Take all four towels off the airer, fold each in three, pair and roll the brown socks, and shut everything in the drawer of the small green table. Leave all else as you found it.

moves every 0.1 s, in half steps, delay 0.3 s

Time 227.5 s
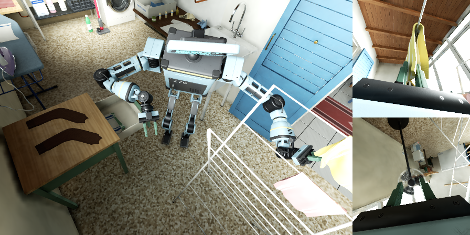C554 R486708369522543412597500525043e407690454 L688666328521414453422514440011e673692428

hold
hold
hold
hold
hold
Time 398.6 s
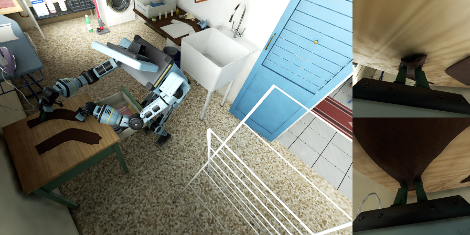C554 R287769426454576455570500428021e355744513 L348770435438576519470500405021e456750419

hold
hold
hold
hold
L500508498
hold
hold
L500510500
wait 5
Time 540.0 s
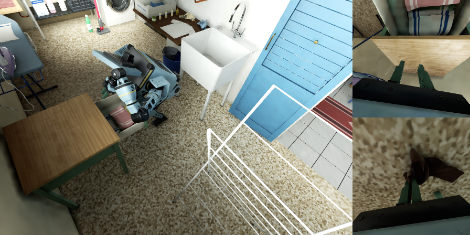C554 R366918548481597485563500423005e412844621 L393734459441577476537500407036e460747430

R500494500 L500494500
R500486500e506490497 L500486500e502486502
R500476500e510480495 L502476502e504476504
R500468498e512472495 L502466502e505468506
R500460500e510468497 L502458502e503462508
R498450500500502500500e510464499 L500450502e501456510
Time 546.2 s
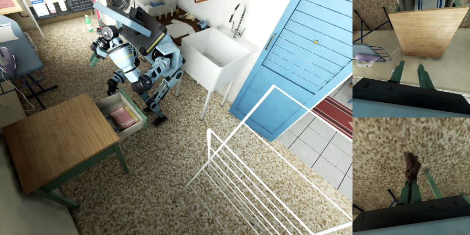C554 R366851548481597485563500422005e420777616 L394667459441577477537500407036e466684443

R482418502496500504500 L512506495502496498500e517492494
R482416500496500504500 L512506495502496498500e517492494
R482418500496500504500 L511508493e519492494
R482418502496500504500 L511508493500498498500e517494494
R482416500496500504500 L510506495502498498500e519490494
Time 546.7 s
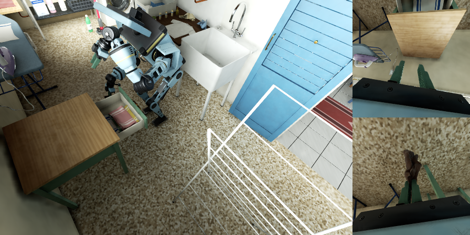C554 R363834548478596483563501422005e421777620 L396668458442578476539500408036e469683442

R482418502496502504500 L510508495502496498500e517494494
R482418500496502504500 L512506495500496498500e517494494
R482418502498500504500e489498493 L512508495e520492496
R482418502498500504500e472502483 L512506495502498498500e520492496
R482418500496500502500 L511506493502496498500e518490498
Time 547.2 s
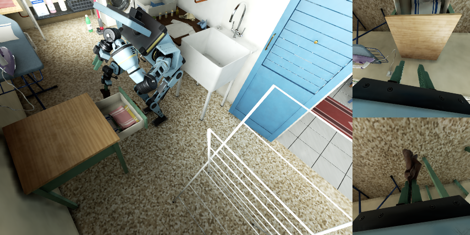C554 R358811548474594479563500422005e418777620 L398670456444579475542500409036e474682440

R482416500496500504500 L509506493502496498500e520494496
R482416500496500504500 L510506495502498498500e518490498
R482420502496500504500 L512508495502498498500e518490498
R488438501 L508508495e514494499
R490454499498500502500 L506502497500498498500
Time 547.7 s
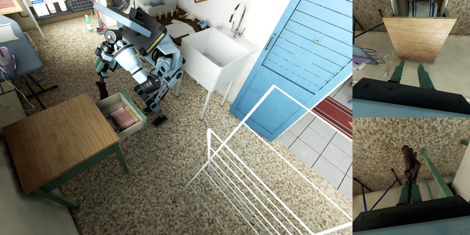C554 R354789549470593476563500422005e411777615 L401672454447581474544500410036e479680439

R492462499498500502500e471494491 L506504497
R490460497498500504500e419482533 L504502498
R489458495498500502500e359456573 L506504497e512496499
R491456495e343432573 L506506499502498498500e514494499
R493452493498500500500e366424544 L506508499e512494499
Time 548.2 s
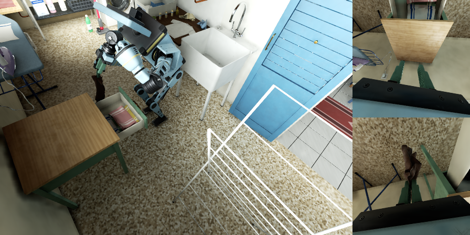C554 R350773549468591474563500422005e402775609 L403673453449582473546500411036e483678439

R493444487e387422518 L508510497502498498500e514496499
R490430481498500500500e393412499 L512512495502498498500e516496498
R488420479498500500500e402404488 L512514497502498496500e518496498
R488418479498502502500e416404483 L512514497502498496500e518496498
R488416479496500502500e431406479 L512512497502498498500e516498498
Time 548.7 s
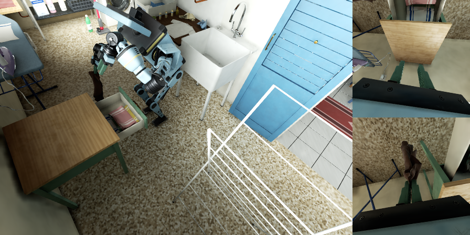C554 R348760547465590473563501423005e368758622 L405675453450583474547500412036e486677438

R490416479496500502500e443410478 L512514497502498498500e514502499
R490416477e455412473 L512514495502498496500e512502501
R488416477498500502500e463416474 L512514495502498496500e514500499
R488416477496500502500e469418477 L512514497502498498500e516498498
R488418477496500502500e474418479 L512514497504498498500e518496498
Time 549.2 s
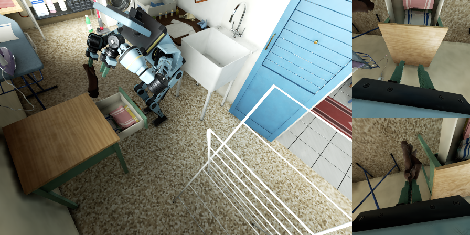C554 R345738541463588471563500422005e346733617 L408679452453584474549500413036e491677438

R488416477496500502500e478414482 L512514497504498496500e516494498
R488416479496500504500e484410486 L512514497502498496500
R490416479e489408489 L512512497502498498500
R490418477498500502500e495412486 L512514497502498496500
R488416477496500502500e499412492 L512514497502498496500
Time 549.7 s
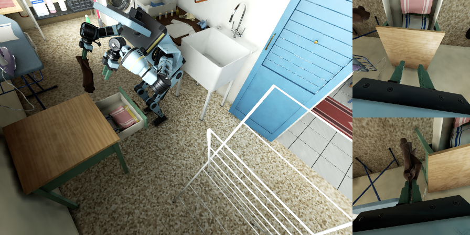C554 R342715535461587469563500422005e338710611 L411683451457587475550500414036e495676438

R488416479496500504500e504412496 L512514497502498496500
R488416479496500504500e510414495 L512514497502498498500e504506500
R490416477e513416493 L512514495502498498500e512508499
R490418479496500502500e518418496 L512514495502498498500
R490418479496500504500e523418494 L512514497504498496500
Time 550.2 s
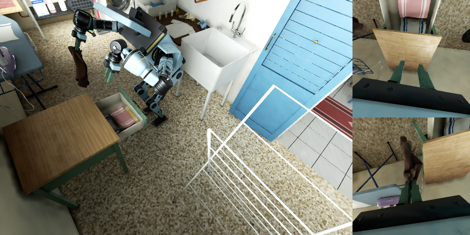C554 R339693529459585467563500422005e337686609 L414687450460588475552500415036e497678437

R488414479496500504500e525426491 L512512497
R488416479498500504500e526440479 L512514497502496496500
R490434483498500502500 L508512497
R495466490498500502500
L500502500
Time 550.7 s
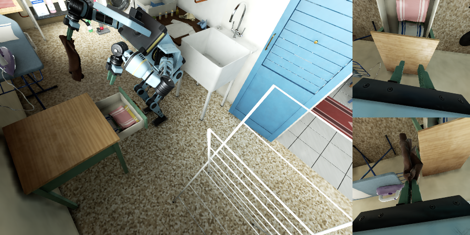C554 R336670523457583465563500422005e342664606 L417690449463590477554500416036e500680437

hold
hold
hold
hold
L502498500
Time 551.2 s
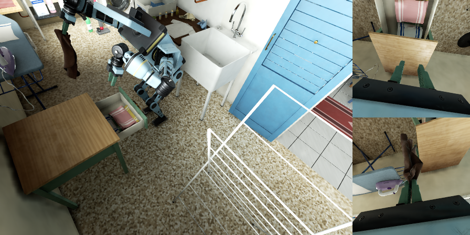C554 R335661521455582464563500422005e345659603 L418692448464590476555500416036e501680437

hold
hold
hold
hold
hold
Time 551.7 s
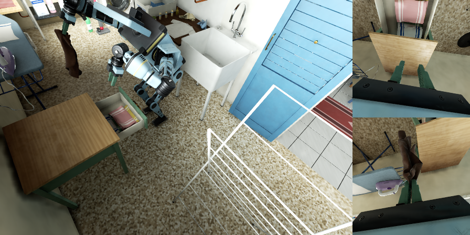C554 R335661521456582464563500422005e345659603 L419692448464590476555500416036e501680437

B501502500
B502504500
B502505500
B502505500
B503506500
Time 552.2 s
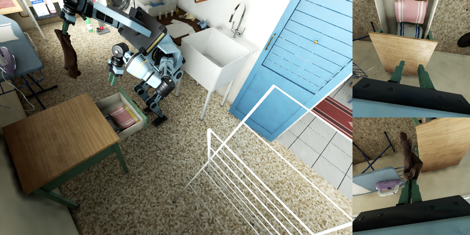C554 R335661521456582464563500422005e345659603 L419691448464590476555500416036e501680437

B504508500
B504509500
B504509500
B505509500
B505509500
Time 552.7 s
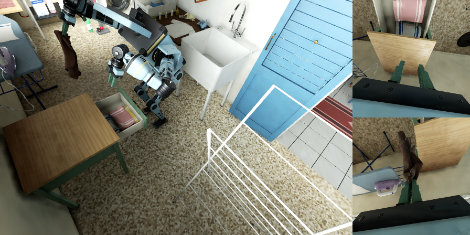C554 R336661518456582464563500422005e346659600 L420691445464590476555499416036e502680433

B504509500
B504509500
B504509500
B504508500
B503507500
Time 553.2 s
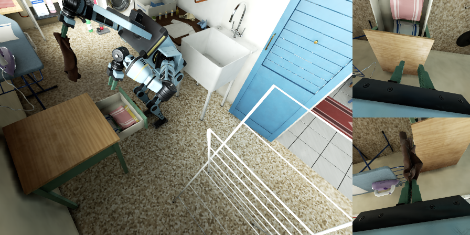C554 R337661512456582464563500422005e347659594 L421692439464590476555500416036e503680428

B503505500
B502504500
B501503500
hold
B501501500
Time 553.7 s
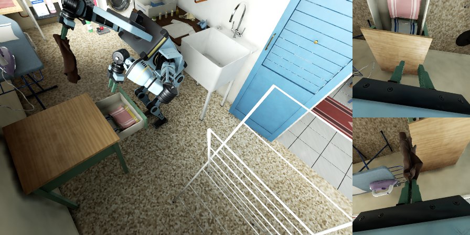C554 R339661508456582464563500422005e348659590 L422692435464590476555500416036e504680423

B501502500
B501503500
B502504500
B503505500
B503506500
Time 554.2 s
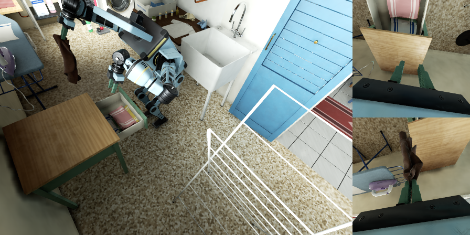C554 R339661507456582464563500422005e348659589 L422692434464590476555500416036e504680422

B503507501
B504508501
B504509500
B504509499
B504509500
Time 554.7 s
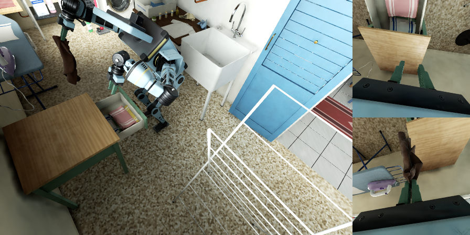C554 R339661503456582464563500422005e349659585 L423692430464590476555500416036e505680419

B505509500
B505509500
B504509500
B503508500
B503506500
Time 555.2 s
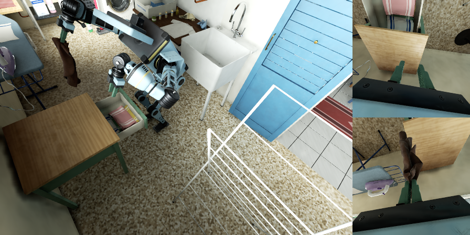C554 R341661498456582464563500422005e350659580 L424692425464590476555500416036e507680414

B502505500
L498500500 B502504500
hold
B501501500
hold
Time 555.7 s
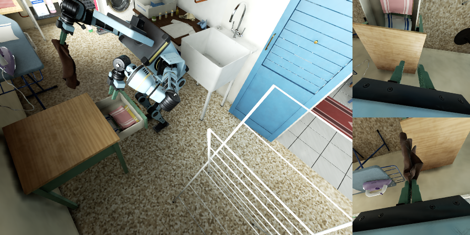C554 R342661494456582464563500422005e352659576 L425692421464590476555500416036e508680410

B501502500
B501504500
B502505500
B503506500
B503507500
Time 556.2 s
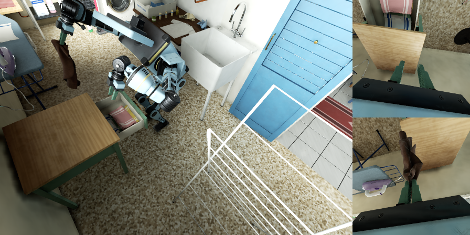C554 R342661493456582464563500422005e352659575 L425692420464590476555500416036e508680409

B504508500
B504508501
B504509501
B504509500
B505509499
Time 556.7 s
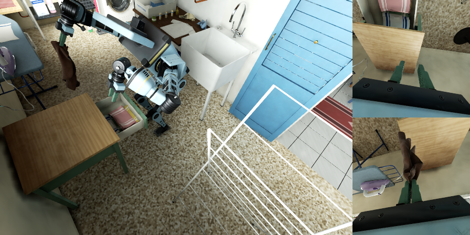C554 R343661489456582464563500422005e353659571 L426692416464590476555500416036e509680405

B505509500
B504509500
B503508500
B503507500
B503506500
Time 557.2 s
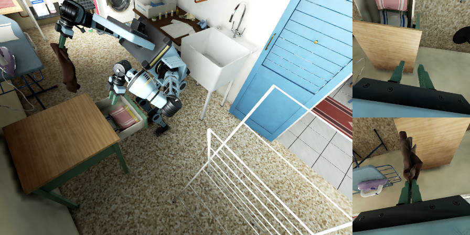C554 R344661484456582464563500423005e354659566 L428692411464590476555500416036e510680400

B503505500
B502504500
hold
B500501500
hold
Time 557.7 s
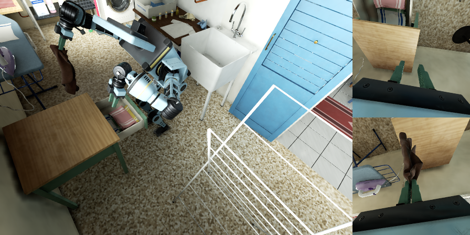C554 R345661480456582464563500423005e355659562 L429692407464590476555500416036e511680396

B501502500
B502504500
B503505500
B503506500
B503507500
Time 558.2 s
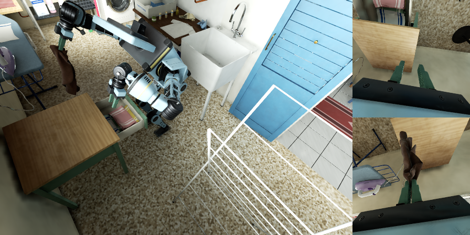C554 R345661479456582464563500423005e355659561 L429691406464590476555500416036e511680395

B504508500
B504508500
B504509500
B504509500
B505509500
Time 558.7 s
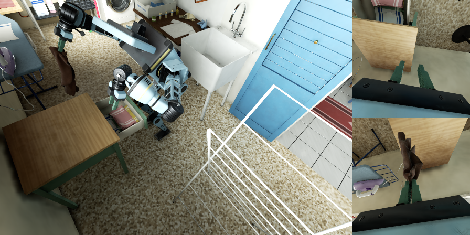C554 R346661475456582464563500423005e356659557 L430691403464590476555500416036e512680391

B505509501
B504509501
B503508500
B503508499
B503507500
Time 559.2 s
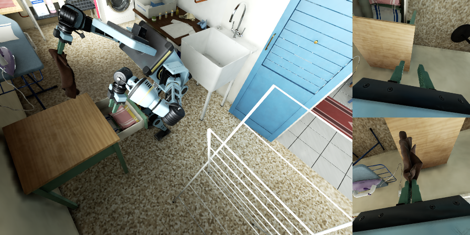C554 R348661470456582464563500423005e357659552 L431692397464590476555500417036e513680386

B503505500
B502503500
B501502500
hold
B501501500
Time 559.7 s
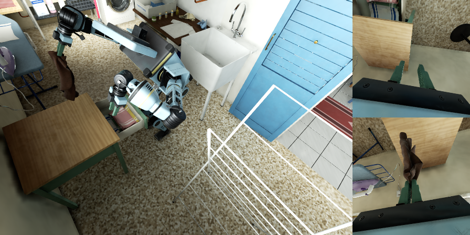C554 R349661465456582464563500423005e358659548 L432692393464590476555500417036e515680382

B501503500
B502504500
B503506500
B503507500
B504508500
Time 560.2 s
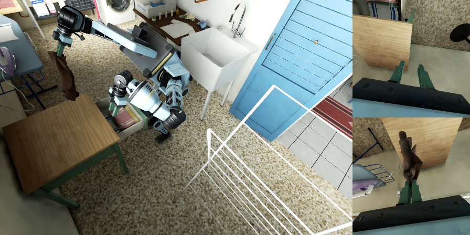C554 R349661465456582464563500423005e358659547 L432692392465590476555500417036e515680381

B504509500
B504509500
B504509500
B504508500
B504507500
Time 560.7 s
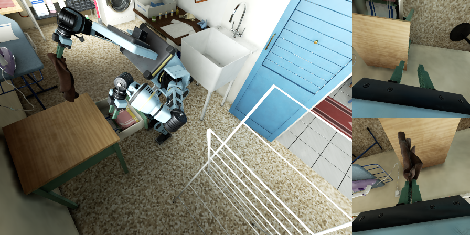C554 R350661461456582464563500423005e359659543 L433692388464590476555500417036e516680377

B503506500
B502505500
B502504500
hold
hold
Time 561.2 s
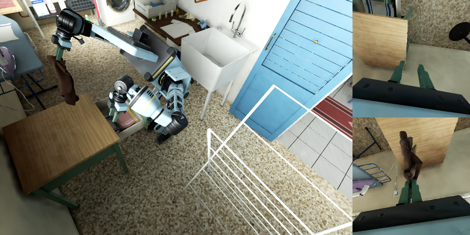C554 R351661456456582464563500423005e361659538 L434692383464590476555500417036e517680372

hold
hold
hold
hold
hold
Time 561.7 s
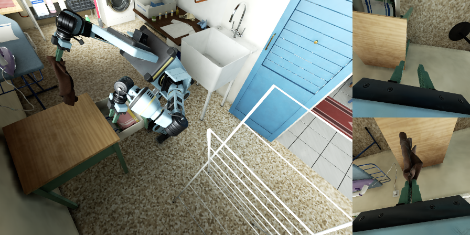C554 R351661455456582464563500423005e361659537 L435692382464590476555500417036e517680371

hold
hold
hold
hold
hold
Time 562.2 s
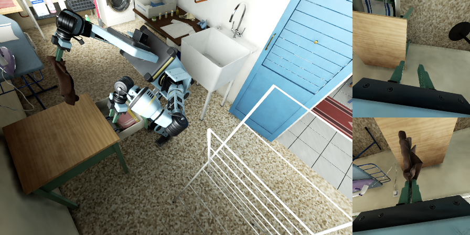C554 R351661455456582464563500423005e361659537 L435692382464590476555500417036e517680371

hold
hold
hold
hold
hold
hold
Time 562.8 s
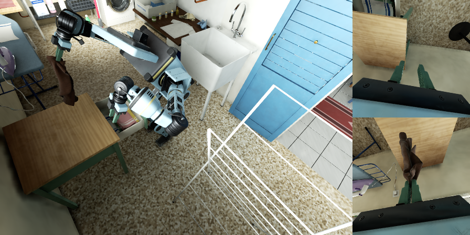C554 R351661455456582464563500423005e361659537 L435692382464590476555500417036e517680371

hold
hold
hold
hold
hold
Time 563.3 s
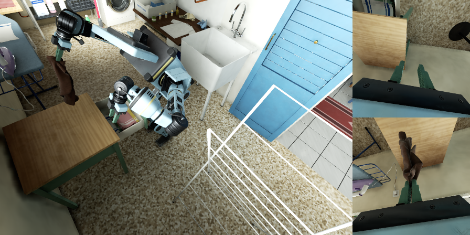C554 R351661455456582464563500423005e361659537 L435692382464590476555500417036e517680371

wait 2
R489506513502500498500
R481512526
R475514533502500496500
R475514531504502496500
R475514531
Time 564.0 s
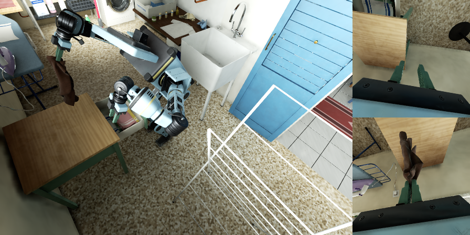C554 R351662456456582464563500423005e360659538 L435692382464590476555500417036e517680371

R477516531504500498500
R475514531504500496500
R475514531504500496500
R475514531
R479516528504500498500
